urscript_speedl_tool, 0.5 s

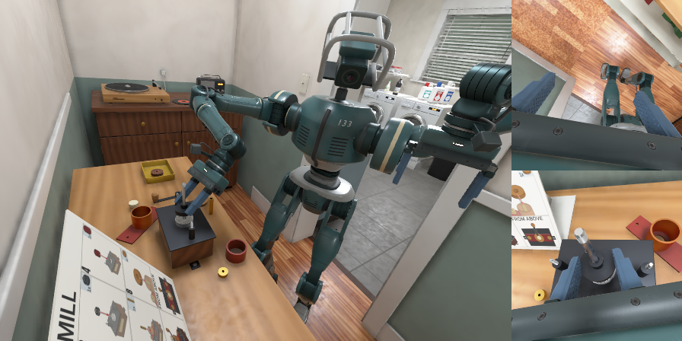R -139 398 500, -52 67 -52, -71 -1 70, 44. L 391 213 404, 0 100 0, -82 0 57, 110. Base. Camera 529, 6 47 88, 99 -13 0

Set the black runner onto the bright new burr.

speedl(in_tool([-0.032, 0.000, 0.031, 0.00, 0.02, 0.00]), a=5) # right
rq_move(176) # right
speedl(in_tool([0.000, 0.000, 0.000, 0.00, 0.00, 0.00]), a=5) # left
rq_move(0) # left
set_base([0.000, 0.000, 0.000])
